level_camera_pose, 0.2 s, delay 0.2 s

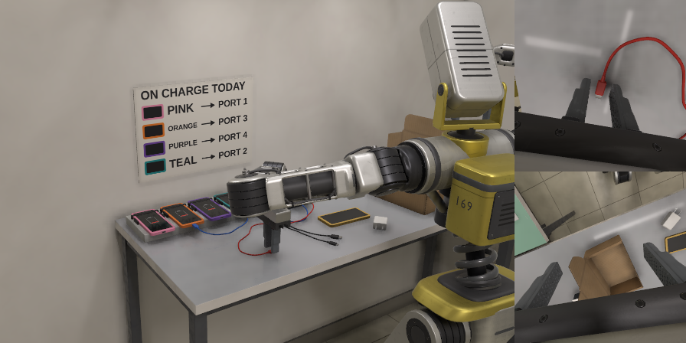R 635 379 1528, 0 100 0, -91 0 -42, 110. L 51 675 1305, 0 100 0, -50 0 87, 27. Base. Camera 1518, 1 33 94, 100 -2 0
R659595632500600500409500458110 L513669576500600500450500587027 B500500500

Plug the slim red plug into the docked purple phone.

L513671576500600500450500587027
